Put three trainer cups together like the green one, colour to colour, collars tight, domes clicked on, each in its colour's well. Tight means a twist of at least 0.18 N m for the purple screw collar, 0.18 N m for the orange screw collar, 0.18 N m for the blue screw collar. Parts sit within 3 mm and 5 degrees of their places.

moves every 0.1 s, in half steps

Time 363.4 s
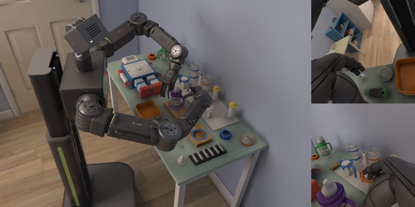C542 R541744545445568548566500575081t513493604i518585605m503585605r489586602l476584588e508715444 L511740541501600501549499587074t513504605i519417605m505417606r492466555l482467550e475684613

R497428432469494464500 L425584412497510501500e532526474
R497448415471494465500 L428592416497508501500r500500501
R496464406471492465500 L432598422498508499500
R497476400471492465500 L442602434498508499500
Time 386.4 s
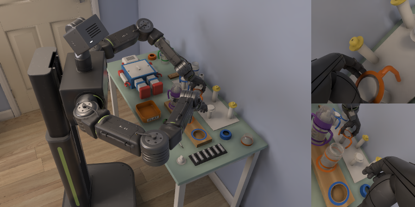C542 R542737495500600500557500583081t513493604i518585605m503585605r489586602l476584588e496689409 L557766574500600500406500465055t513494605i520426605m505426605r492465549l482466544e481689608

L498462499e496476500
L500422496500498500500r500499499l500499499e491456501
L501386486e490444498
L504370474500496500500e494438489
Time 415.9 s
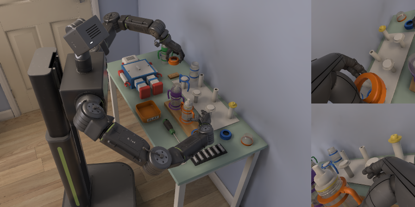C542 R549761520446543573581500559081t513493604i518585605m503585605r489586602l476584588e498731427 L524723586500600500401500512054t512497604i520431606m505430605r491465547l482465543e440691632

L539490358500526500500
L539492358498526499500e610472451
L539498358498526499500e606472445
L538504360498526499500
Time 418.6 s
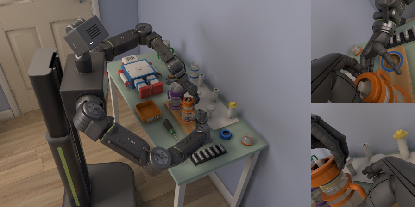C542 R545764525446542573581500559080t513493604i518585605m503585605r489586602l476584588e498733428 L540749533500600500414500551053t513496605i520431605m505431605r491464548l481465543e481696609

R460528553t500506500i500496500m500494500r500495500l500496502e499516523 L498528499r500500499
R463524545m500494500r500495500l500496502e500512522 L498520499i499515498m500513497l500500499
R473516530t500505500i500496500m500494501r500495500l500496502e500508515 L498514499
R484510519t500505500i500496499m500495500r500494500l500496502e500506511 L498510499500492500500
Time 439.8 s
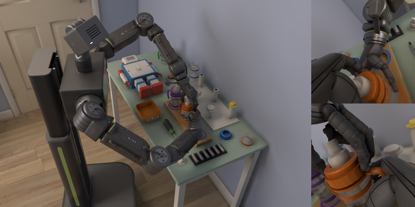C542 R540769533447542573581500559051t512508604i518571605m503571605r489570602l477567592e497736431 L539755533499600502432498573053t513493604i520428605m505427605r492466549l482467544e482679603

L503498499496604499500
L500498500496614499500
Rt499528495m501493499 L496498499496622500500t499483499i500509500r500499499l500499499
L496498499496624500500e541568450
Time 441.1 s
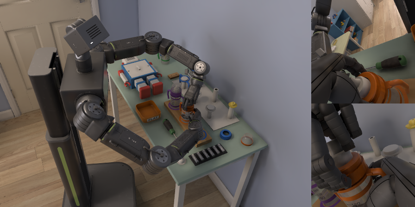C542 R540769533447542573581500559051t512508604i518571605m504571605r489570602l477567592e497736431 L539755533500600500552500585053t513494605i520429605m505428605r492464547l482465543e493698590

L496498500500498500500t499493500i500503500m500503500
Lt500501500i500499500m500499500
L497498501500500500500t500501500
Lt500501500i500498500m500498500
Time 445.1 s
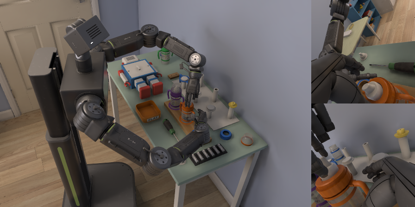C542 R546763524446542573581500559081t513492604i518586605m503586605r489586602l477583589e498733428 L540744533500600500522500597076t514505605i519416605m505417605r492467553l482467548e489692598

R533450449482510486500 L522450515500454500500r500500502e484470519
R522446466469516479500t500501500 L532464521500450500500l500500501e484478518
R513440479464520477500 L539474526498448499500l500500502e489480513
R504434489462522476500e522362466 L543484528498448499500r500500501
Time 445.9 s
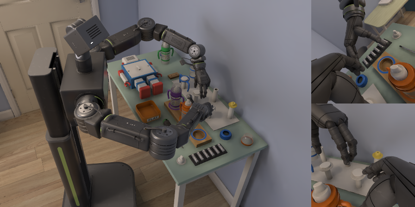C542 R551745517474577558591500541080t513493604i518586605m503586605r489586602l476585587e503695419 L554738541499600500465500594074t513504605i519417605m505417605r492466555l482467550e485685602

R484440474457522483500 L547506529501450498500
R482450465456522485500 L544508526501452498500
R478462457456522485500 L537510521501456498500
R476472452456522487500 L525510514499468497500
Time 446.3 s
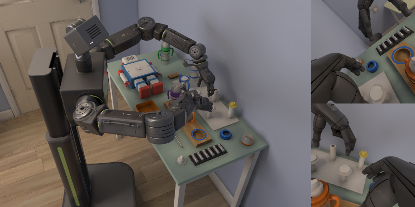C542 R548738510488591539596500530080t513493604i518586605m503586605r489586602l476585587e500677421 L561740545500600500442499582074t513504605i519417605m505417605r492466555l482467550e485684601

R473480448456522487500e482440512
R473486448453522488500 L505502504500492500500
R473490448452522490500 Le503494493
R474494451455522493500
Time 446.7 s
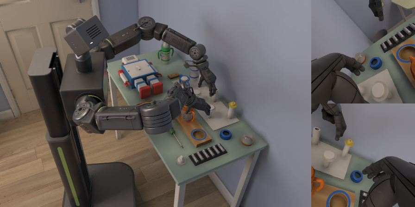C542 R545736501498599516598499518080t513493604i518586605m503586605r489586602l476585587e497667423 L562741546499600500438500578074t513504605i519417605m505417605r492466555l482467550e485683601

R476496456461520495500
R481500467471514497500
R488500480481508499500
hold
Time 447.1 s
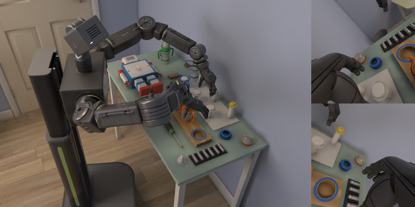C542 R542736496501600501599499510080t513493604i518586605m503586605r489586602l476585587e496662426 L562741546499600500438500578074t513504605i519417605m505417605r492466555l482467550e485682601

hold
hold
hold
B501497500
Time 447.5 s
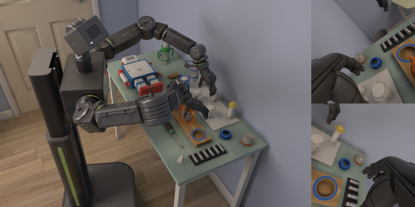C542 R542736495500600500600500510080t513493604i518586605m503586605r489586602l476585587e496662426 L562741546499600500438500578074t513504605i519417605m505417605r492466555l482467550e485682601

B504489500
B509478500
B513466500
B516456499
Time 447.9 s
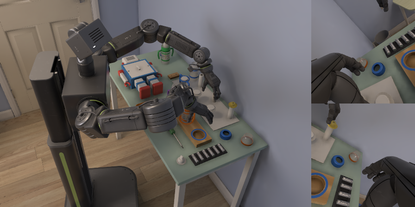C542 R548736485500600500600500510080t513493604i518586605m503586605r489586602l476585587e501662418 L567741536500600500438500578074t513504605i519417605m505417605r492466555l482467550e490682592

B519448499
B522444500
B522442500
L497500501 B522442500
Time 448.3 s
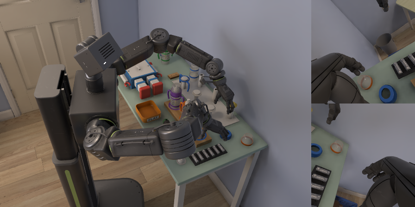C542 R560736460500600500600500510080t513493604i518586605m503586605r489586602l476585587e512662395 L580741511499600500438499578074t513504605i519417605m505417605r492466555l482467550e501682569

B521444499
B519450499
B516457500
B513466500
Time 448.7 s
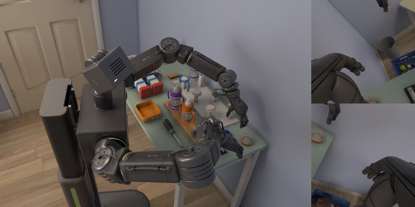C542 R570736439500600500600500510080t513493604i518586605m503586605r489586602l476585587e522662373 L590741490499600501438499578074t513504605i519417605m505417605r492466555l482467550e512682547

B509477500
B504490500
hold
hold
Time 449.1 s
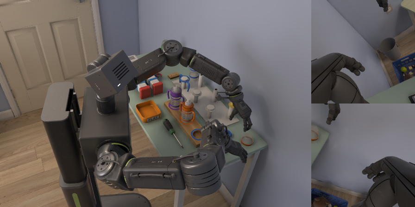C542 R572736436500600500600500510080t513493604i518586605m503586605r489586602l476585587e525662367 L591741487500600500438500578074t513504605i519417605m505417605r492466555l482467550e515682542

hold
hold
hold
hold
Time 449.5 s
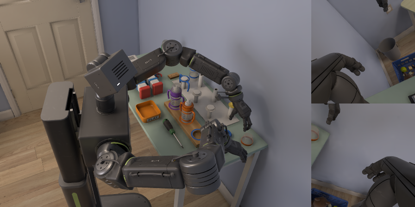C542 R572736436500600500600500509080t513493604i518586605m503586605r489586602l476585587e525662367 L591741487499600500438499578074t513504605i519417605m505417605r492466555l482467550e515682542

hold
hold
hold
hold
L510510506500488500500
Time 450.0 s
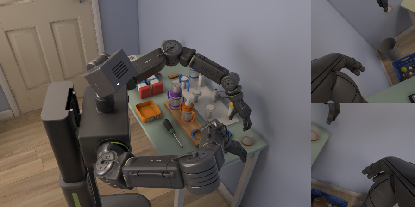C542 R572736436500600500600500510080t513493604i518586605m503586605r489586602l476585587e525662367 L591741487499600500438500578074t513504605i519417605m505417605r492466555l482467550e515682542

L522522515500474500500
L532536521500462500500
L539542526501456498500
L543544528501452498500
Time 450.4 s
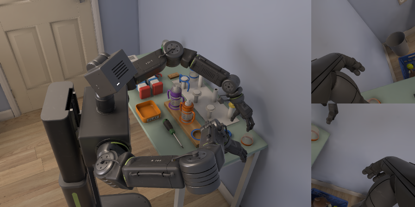C542 R572736436500600500600500510080t513493604i518586605m503586605r489586602l476585587e525662367 L596746490499600500425499566074t513504605i519417605m505417605r492466555l482467550e516683540

L545544528501450498500
L545544528501450498500e521516469
L545546528501450498500e523530470
L543548528501450498500e522540472
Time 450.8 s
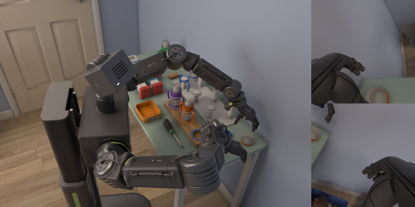C542 R572736436500600500600500510080t513493604i518586605m503586605r489586602l476585587e525662367 L604753495499600500410499543074t513504605i519417605m505417605r492466555l482467550e519685535

L541550527501450498500e521540468
L541552527501450498500e520546465
L537552525501450498500e522548461
L531550521501454498500e518550464
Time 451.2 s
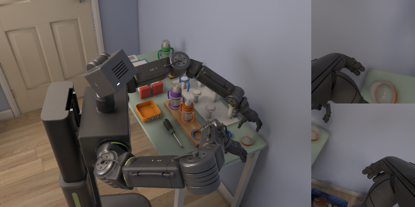C542 R572736436500600500600500510080t513493604i518586605m503586605r489586602l476585587e525662367 L611762499499600500401499516074t513504605i519417605m505417605r492466555l482467550e523692530

L522544515501462498500e514546469
L512530509501474498500
L505516504
hold
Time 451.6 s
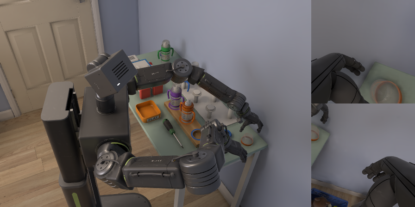C542 R572736436500600500600500510080t513493604i518586605m503586605r489586602l476585587e525662367 L614768501500600500400500499074t513504605i519417605m505417605r492466555l482467550e524697527

hold
L496500499
hold
hold
L497514492
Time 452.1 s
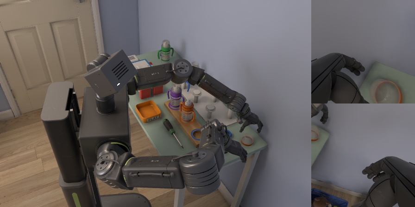C542 R572736436500600500600500510080t513493604i518586605m503586605r489586602l476585587e525662367 L614768501500600500400500498074t513504605i519417605m505417605r492466555l482467550e525697526

L497530486t500499500i501503500m500502500
L498550488t500497500i501505500m500505500
L498562493i500505500
L497558497t500497500i500505500m500505500
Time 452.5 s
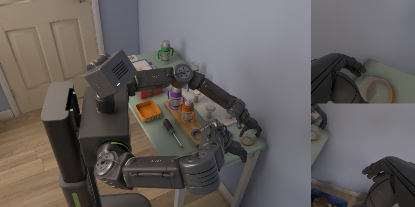C542 R572736436500600500600500510080t513493604i518586605m503586605r489586602l476585587e525662367 L614776499500600500400500499066t513501605i520423605m505422605r492466555l482467550e525702524

L496544499t500497500i500505500m500505500
L496526500i500505500m500505500
L496516500t500498500i500505500m500505500
Lt500498500i500505500m500505500
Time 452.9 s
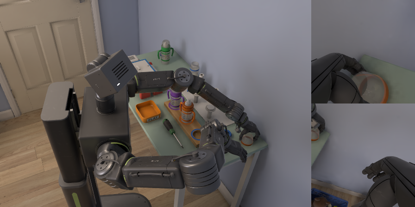C542 R572736436500600500600500510080t513493604i518586605m503586605r489586602l476585587e525662367 L614781499500600500400500499057t513498605i520429605m505428605r492466555l482467550e526706522

Li500505500m500505500
Lt500498500i500505500m500505500
Lt500502500i500501500m500505500
Li500499500m500505500
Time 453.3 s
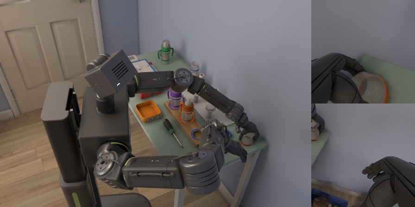C542 R572736436500600500600500510080t513493604i518586605m503586605r489586602l476585587e525662367 L614781499500600500400500499054t513499605i520432605m505433606r492466555l482467550e526707522

Lt500495500i500502500m500501499
Lt500487500i499506500m500502499r499500498l500500498
Lt500482499i499508499m500505498l501500498
L496498499t500485500m500507499r500500498
Lt501486499i499509498m500509498r500500498l501499498
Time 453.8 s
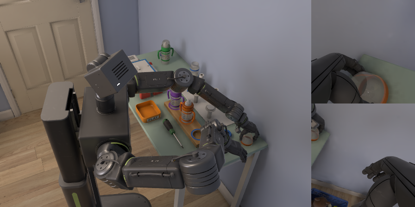C542 R572736436500600500600500510080t513493604i518586605m503586605r489586602l476585587e525662367 L614782499500600500400500499049t513495605i520434605m505433605r492466553l482467548e526707522

Lt501486499i499509499r500500498
Lr500500498l500500498
Lr500500498l500500498
hold
Lt501485499i500507499r500500498l500500498
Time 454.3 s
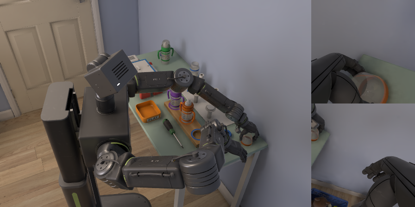C542 R572736436500600500600500510080t513493604i518586605m503586605r489586602l476585587e525662367 L614782499500600500400500499047t513495605i519435605m505435605r492466550l482467545e526707522

L496478500500502500500
L493440502500504500500e497460518
L488402504500506500500r500499498l500499499e492432536
L480374507500508500500e482416547
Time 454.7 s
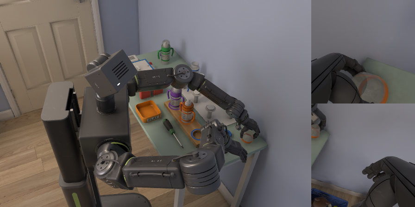C542 R572736436500600500600500510080t513493604i518586605m503586605r489586602l476585587e525662367 L614774500500600500400500500047t513495605i520435605m506435605r492466548l482466544e525701525

L464364514500510500500e473408558
L451364520500510500500
L435370528499512502500
L420380535499512502500r500499499l500499499
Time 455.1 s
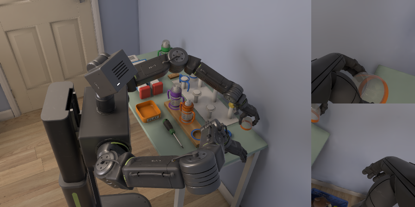C542 R572736436500600500600500510080t513493604i518586605m503586605r489586602l476585587e525662367 L607753502501600500400501506047t513495605i520435605m506435605r492465547l482466543e519686536

L406392542499512502500
L394406546499510502500e411446590
L383422551499510502500e403458588
L375436554499512502500e394476589
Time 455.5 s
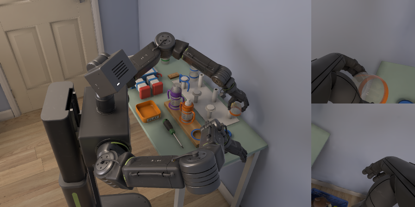C542 R572736436500600500600500510080t513493604i518586605m503586605r489586602l476585587e525662367 L592737510501600500401501512047t513495605i520435605m506435605r492464547l482465542e505676551

L370448556499512502500e386492586
L370454558499512502500e380504581
L368462557499512502500e377532578
L368468557499512502500e373554572
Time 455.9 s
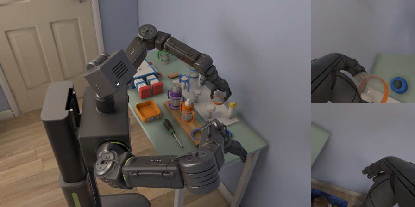C542 R572736436500600500600500510080t513493604i518586605m503586605r489586602l476585587e525662367 L571729519501600500402501518047t513495605i520435605m506435605r492464547l482465542e485676565

L365478559501512503500
L364490560501512503500
L375514554501510503500
L394544546501510503500
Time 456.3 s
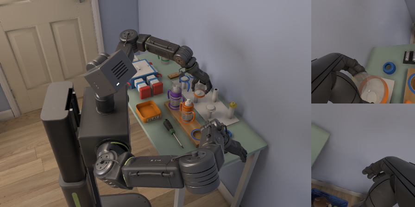C542 R572736436500600500600500510080t513493604i518586605m503586605r489586602l476585587e525662367 L550727529501600500403501524047t513495605i520435605m506435605r492464547l482465542e463689574

L422572534501508503500
L451590520501508503500
L476582508
L488552502
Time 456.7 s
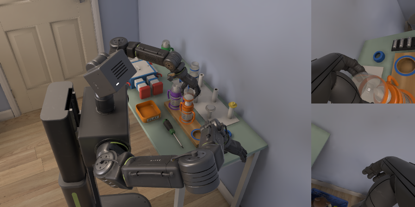C542 R572736436500600500600500510080t513493604i518586605m503586605r489586602l476585587e525662367 L540740533500600500404500528047t513495605i520435605m506435605r492464547l482465542e452698576

hold
hold
L496500499
Lm499506499r499499500
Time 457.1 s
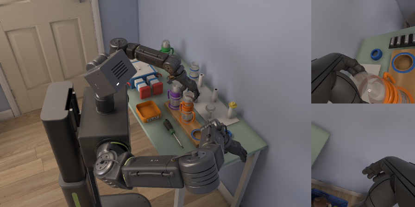C542 R572736436500600500600500510080t513493604i518586605m503586605r489586602l476585587e525662367 L539743533500600500404500529049t513496604i520435605m505435605r492464547l482465542e451699576

hold
hold
L499498497
L501498496
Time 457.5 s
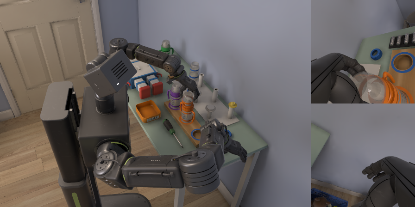C542 R572736436500600500600500510080t513493604i518586605m503586605r489586602l476585587e525662367 L539743533500600500404500529050t513496604i520434605m505434605r491464547l481465542e451699576

hold
hold
hold
L500502496
L502508494
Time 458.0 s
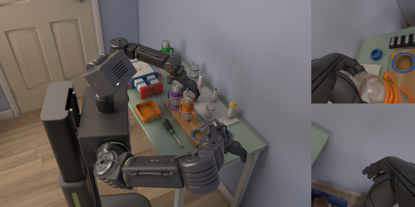C542 R572736436500600500600500510080t513493604i518586605m503586605r489586602l476585587e525662367 L540743533500600500404500529050t513496604i520434605m505434605r491464547l481465542e452699576

L503512493
L500514494
L500516496
L499520497
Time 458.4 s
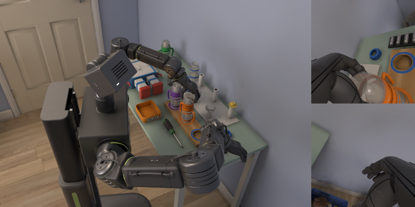C542 R572736436500600500600500510080t513493604i518586605m503586605r489586602l476585587e525662367 L540745533500600500404500529050t513496604i520434605m505434605r491464547l481465542e453699576

L498520499
L496518499
L496512499t500484500m501507499
hold
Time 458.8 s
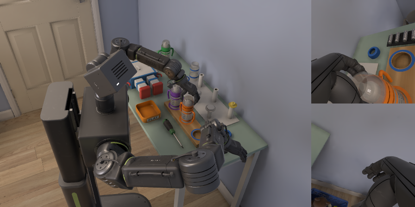C542 R572736436500600500600500510080t513493604i518586605m503586605r489586602l476585587e525662367 L540749533500600500404500529050t513497604i520434605m505434605r491464547l481465542e453699576

hold
hold
L499506497
L499512497
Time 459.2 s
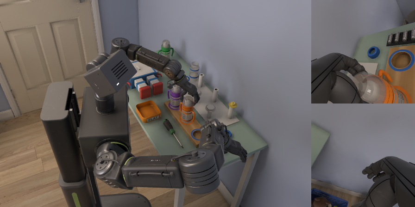C542 R572736436500600500600500510080t513493604i518586605m503586605r489586602l476585587e525662367 L540749533500600500404500529050t513497605i520434605m506434606r491464547l481465542e453699576

L499518497
L498522499
L498526499
L497528501
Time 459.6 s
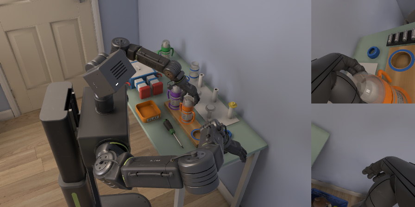C542 R571736436500600500600500510080t513493604i518586605m503586605r489586602l476585587e526662367 L540750532501600500404501529050t512498604i520434605m505434605r491464547l481465542e453699576

L497528501
hold
hold
hold
L496514500
